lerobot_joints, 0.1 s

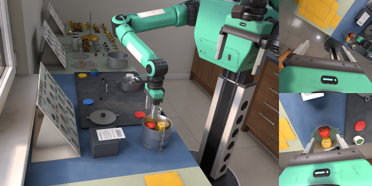R joints 78 22 -101 103 -105 78 103, 497 -18 922, -1 0 -100, -32 -95 0, 72. L joints 112 59 -87 104 -73 107 -132, 532 333 1286, 0 -1 -100, 0 -100 1, 110. Torso joints 736. Base. Camera 1168 691 1504, -57 -68 -46, -80 60 10
{"right_j1.pos": 77.8, "right_j2.pos": 21.5, "right_j3.pos": -100.5, "right_j4.pos": 103.4, "right_j5.pos": -104.5, "right_j6.pos": 78.0, "right_j7.pos": 103.4, "right_grip.pos": 66, "left_j1.pos": 111.6, "left_j2.pos": 58.8, "left_j3.pos": -87.1, "left_j4.pos": 104.2, "left_j5.pos": -73.2, "left_j6.pos": 107.3, "left_j7.pos": -131.6, "left_grip.pos": 100, "t1.pos": 735.7, "forward.pos": 0.0, "left.pos": 0.0, "turn_left.pos": 0.0}

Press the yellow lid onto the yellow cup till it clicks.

{"right_j1.pos": 80.9, "right_j2.pos": 26.7, "right_j3.pos": -99.1, "right_j4.pos": 108.3, "right_j5.pos": -101.8, "right_j6.pos": 79.9, "right_j7.pos": 101.3, "right_grip.pos": 66, "left_j1.pos": 111.6, "left_j2.pos": 58.7, "left_j3.pos": -87.1, "left_j4.pos": 104.3, "left_j5.pos": -73.3, "left_j6.pos": 107.2, "left_j7.pos": -131.5, "left_grip.pos": 100, "t1.pos": 736.3, "forward.pos": 0.0, "left.pos": 0.0, "turn_left.pos": 0.0}
